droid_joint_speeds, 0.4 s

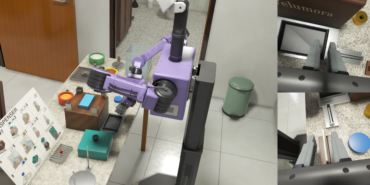R joints 92 93 53 135 107 45 -90, 304 -175 73, 1 77 -64, 100 -1 0, 32. L joints 105 8 59 134 24 98 106, 332 14 83, 55 2 -84, 4 -100 0, 19. Torso joints 818. Base. Camera -56 1389 1206, 16 -80 -57, -97 -23 5

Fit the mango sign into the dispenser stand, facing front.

[0.00, 0.00, 0.00, 0.00, 0.01, 0.00, -0.01, 1.00, 0.41, 0.59, 0.25, 0.10, 0.45, 0.14, -0.36, 0.58, 0.000, 0.000, 0.000, 0.000]
